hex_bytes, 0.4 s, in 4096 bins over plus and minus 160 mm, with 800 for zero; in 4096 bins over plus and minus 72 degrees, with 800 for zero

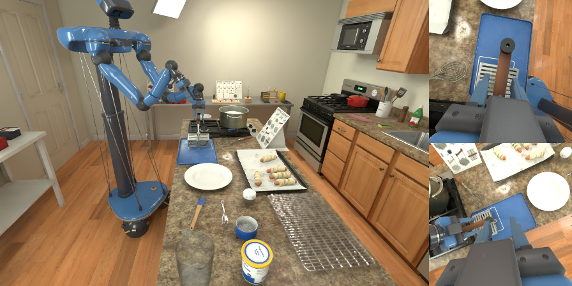R -140 313 1354, 53 85 -8, -15 0 -99, 40. L -104 482 1482, 2 86 -50, -100 0 -5, 46. Base. Camera 1601, 1 42 91, 100 -2 0

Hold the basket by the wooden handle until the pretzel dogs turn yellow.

8008008008008008009248058018037FB7F77FDF0A800800800
